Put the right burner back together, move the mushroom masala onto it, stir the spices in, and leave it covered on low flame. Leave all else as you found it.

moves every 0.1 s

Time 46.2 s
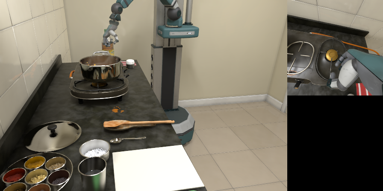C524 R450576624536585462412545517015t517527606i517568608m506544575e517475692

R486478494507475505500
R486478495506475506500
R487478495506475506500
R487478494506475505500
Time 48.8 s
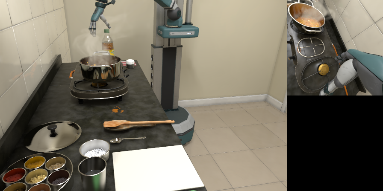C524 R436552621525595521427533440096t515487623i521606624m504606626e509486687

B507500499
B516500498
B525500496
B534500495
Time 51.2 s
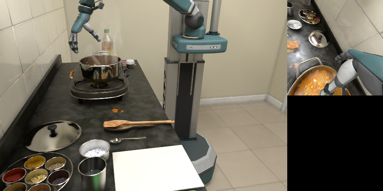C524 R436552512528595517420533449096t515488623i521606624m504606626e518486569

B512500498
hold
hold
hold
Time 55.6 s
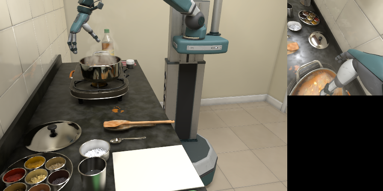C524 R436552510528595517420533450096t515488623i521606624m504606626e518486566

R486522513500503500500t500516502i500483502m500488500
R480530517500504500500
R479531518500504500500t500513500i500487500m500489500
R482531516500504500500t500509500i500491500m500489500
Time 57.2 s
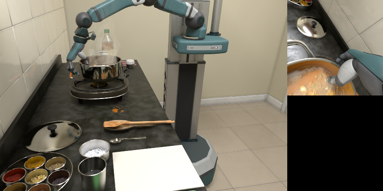C524 R425585520529594516417533456036t515521625i521572625m504572626e508501567

hold
Rt500506500i500496500m500494500
Rt500505500
Rt500505500i500495500
Rt500505500i500496500m500494500
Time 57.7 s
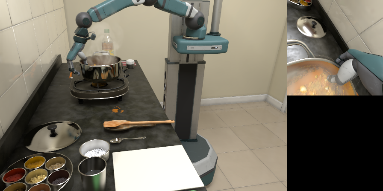C524 R425585520529594516417533456027t515526624i521569625m504567626e508501567

Ri500496500m500494500
Rt500504500i500496500m500494500
Rt500504500i500496500m500494500
Rt500504500i500496500m500494500
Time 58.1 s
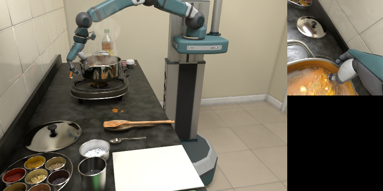C524 R425585520529594516417533456017t515530624i521564625m504560626e508501567

Rt500504500i500495500m500494500
Rt500505500i500495500m500494499
Rt500505500i500495500m500494499
Rt500505500i500495500m500499500
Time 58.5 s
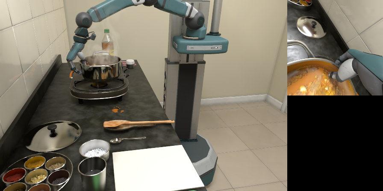C524 R425585520529594516417533456007t516535625i521559625m504555626e508501567

Rt500505500i500495500
Rt499505500i500495500
Rt499505500i500497500
Rt501512495i499492496m501494497
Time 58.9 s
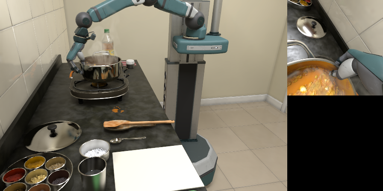C524 R425585520529594515417533456000t515540625i521555626m504555626e508501567

Rt503524488i498483492m501489495
Rt505533481i498477488m501486493
hold
R501499501500501500500
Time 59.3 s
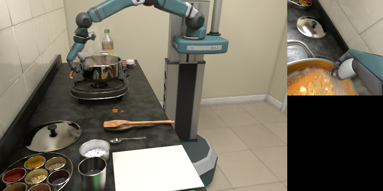C524 R425585520529595515416533456000t515541624i520553625m504553625e508501567

R501498500
R500491500501500498500
R500483501502500497500
R498477504502501496500
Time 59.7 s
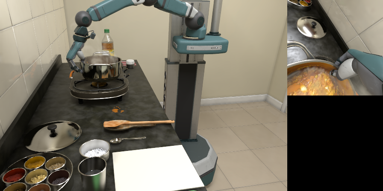C524 R425584520530594516417534456000t515541624i521553625m504553626e508501567

R497475511502502495500
R496480524503504495500
R493484535502505496500
R492491541502507497500
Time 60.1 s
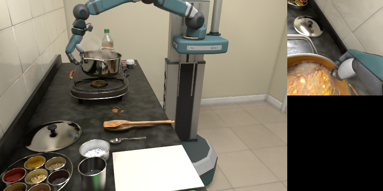C524 R423576528533593515416537461000t517541623i521555626m504553626e507498571

R491494543501507497500
R492497544502507496500t502531483i498475487
R492497544502507496500
R492496544501508496500
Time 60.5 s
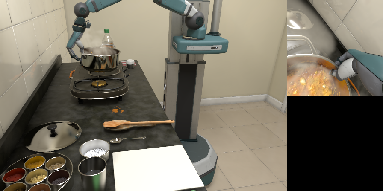C524 R419576546535593512412537470000t517541623i522555625m504553626e506493579

R492497544501508496500
R491497544501508497500
R491497544501507497500
R491496544501508497500t501531484i497477488m501487493
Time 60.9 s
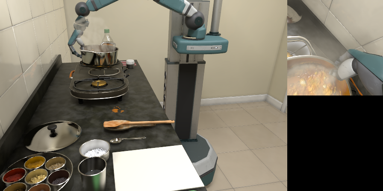C524 R415576564536593508409537480000t517541623i522555625m504553626e505491587

R492496544501508496500
R492497544501508496500
R492497544501507496500
R492496544501507497500
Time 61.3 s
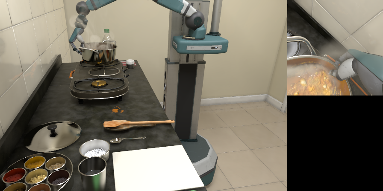C524 R412576582537593504408538490000t517541623i521555625m502552625e504492595

R492496544501508497500
R492497544500508497500
R491497544500508497500
R492497544500507496500
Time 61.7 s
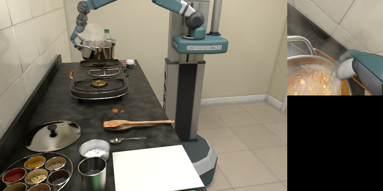C524 R409576597537593501407537499000t517541623i521555625m502552625e502494603

R492496544500507496500
R492497544500507497500t500531484i498475488m503487493
R492497542500507497500
R494501536500506497500
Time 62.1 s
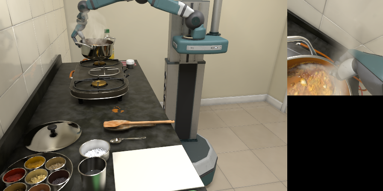C524 R404576617537593496408537509000t516541623i520555626m501552625e499501612

R496504527500505497500
R500503515
hold
hold
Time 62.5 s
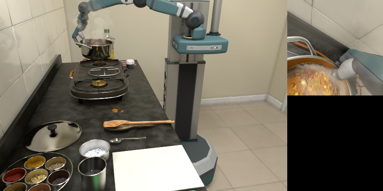C524 R403578625537593495408537513000t516541623i520555626m501552625e498505615

R502496498500500495500
R502497499499500495500
R503497499499500495500t500531484i499475487m504487492
hold
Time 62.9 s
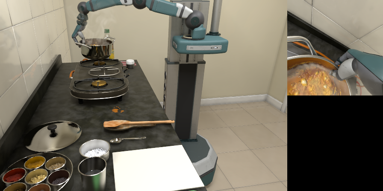C524 R402578625538592495408538513000t516541623i520555626m501552625e497508615

hold
R503497498
R503497498499500496500
R504500501499501496500t499531484
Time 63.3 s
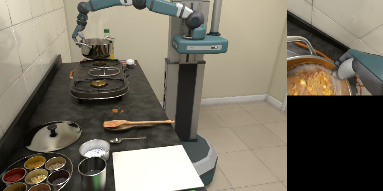C524 R403578625539592495409539513000t516541623i521555626m502552625e497508615

R506504505
R507508507499502497500
R506509506499501499500
R505509503499501500500
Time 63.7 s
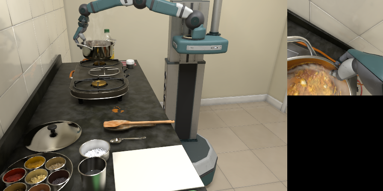C524 R404582628538592494409538515000t516541623i521555625m502552625e498507617

R504508500500500500500
R503505498499500500500
hold
hold
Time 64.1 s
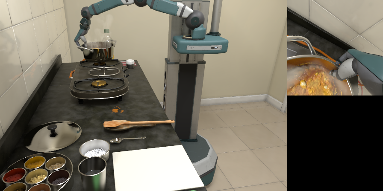C524 R404585628535593494408536515000t516541624i521554625m503552625e498504617

Rt498530484m502488493
hold
hold
R501498499
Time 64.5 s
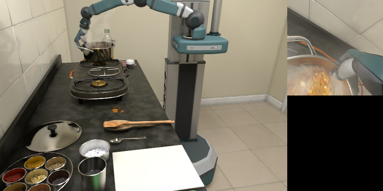C524 R404585628536593494408536515000t515541624i521554625m501551624e498505617

hold
hold
hold
hold
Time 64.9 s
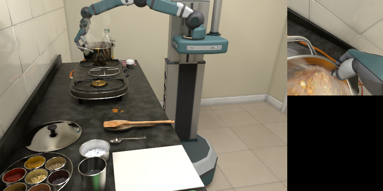C524 R404585628536593494408536515000t515541624i521554625m501551624e498505617

hold
hold
R502501499500500503500t498516494i499487495m503493497
Rt499500500i500499500m500499500
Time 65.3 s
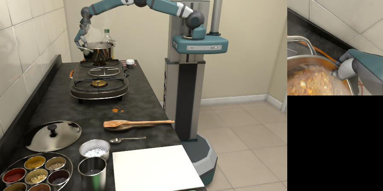C524 R404585628535593494408536515000t515541624i521554625m501551624e499503617

Rt500498500i500502500m499502500
Rt500496500i500504500m499504500
Rt500490500i500511500m499510500
R501500499500500499500t500482500i500517499m500516499
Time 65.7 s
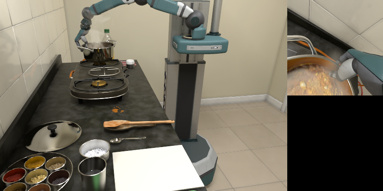C524 R405585628533594494407534515006t515537624i520559626m501556625e499502616

Rt500487500i501512499m501514500
Rt500493500i501505500
Rm503503501
hold
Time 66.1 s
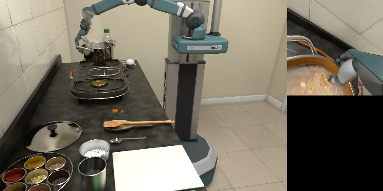C524 R405585628534594494407534515031t515524624i521570625m502569625e499503616

Ri500499500
hold
hold
R500485500
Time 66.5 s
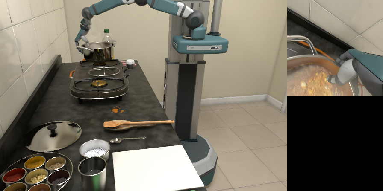C524 R405585628534594494407534515030t515524624i521570625m504569625e499503616

R500471500
R500461500
R502461499500499500500
R506460492500498502500
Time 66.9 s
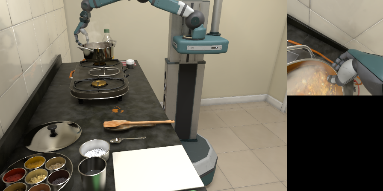C524 R405572628534594495407534515030t515524624i521570625m504569625e501498616

R512461484501498504500
R521466473501496506500
R527473466501495508500
R526480467501495507500
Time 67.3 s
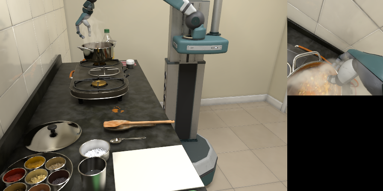C524 R412558618526597497404526510030t515524624i521570625m504569625e512480611

R521485475500496506500
R511493486
hold
hold
